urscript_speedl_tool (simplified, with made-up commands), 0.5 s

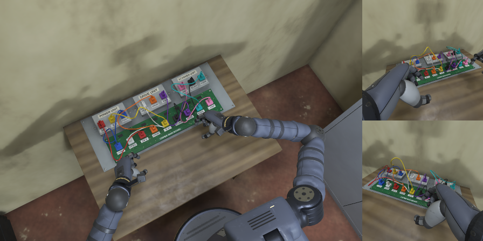R 113 1324 459, -45 86 -23, -45 0 89, 29, tips 15 16 124, 15 77 125, 6 43 74, -10 40 66, -21 39 60. L -116 1284 305, 49 83 27, 47 1 -88, 28, tips 15 -17 124, 15 -77 125, 7 -43 75, -10 -40 66, -21 -39 60. Base. Camera 1489, 2 94 35, 100 -3 0

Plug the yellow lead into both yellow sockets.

right: speedl(in_tool([-0.067, -0.102, -0.146, 0.01, 0.10, -0.03]), a=5)
right: rq_move(178)
right: set_thumb([0.000, 0.000, 0.000])
right: set_index([0.000, 0.000, 0.000])
right: set_middle([0.000, 0.000, 0.000])
right: set_ring([0.000, 0.000, 0.000])
right: set_little([0.000, 0.000, 0.000])
left: speedl(in_tool([0.025, 0.061, -0.013, 0.00, 0.00, 0.00]), a=5)
left: rq_move(180)
left: set_thumb([0.000, 0.000, 0.000])
left: set_index([0.000, 0.000, 0.000])
left: set_middle([0.000, 0.000, 0.000])
left: set_ring([0.000, 0.000, 0.000])
left: set_little([0.000, 0.000, 0.000])
set_base([0.000, 0.000, 0.000])
